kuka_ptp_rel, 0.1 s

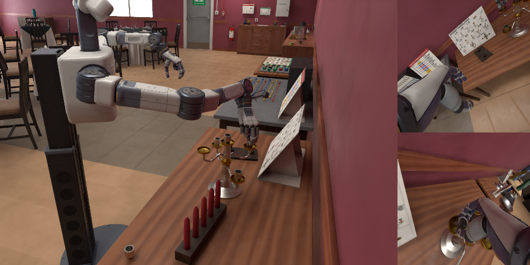R joints 80 15 -82 56 49 -112 124, 672 -208 234, 0 0 -100, 0 -100 0, 24, tips 15 26 124, 24 65 125, 6 65 124, -10 43 56, -22 42 51. L joints 39 104 -32 120 106 -54 -4, 429 400 373, 0 0 -100, -91 42 0, 55, tips 15 -12 125, 24 -82 125, 6 -82 126, -10 -40 66, -21 -39 59. Torso joints 720. Base. Camera 223 -1291 769, 19 90 -40, 98 -20 2

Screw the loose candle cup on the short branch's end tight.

R: PTP_REL {A1 0.25, A2 2.58, A3 -1.28, A4 4.91, A5 -0.40, A6 2.84, A7 -3.99}
R: GRIP(23.9)
R: SET_thumb({thumb_x -1.0, thumb_y -3.1, thumb_z 0.0})
R: SET_index({index_x 0.4, index_y 2.6, index_z 0.1})
R: SET_middle({middle_x 0.0, middle_y 1.6, middle_z -0.1})
L: PTP_REL {A1 0.01, A2 0.04, A3 -0.05, A4 0.03, A5 0.01, A6 0.06, A7 -0.01}
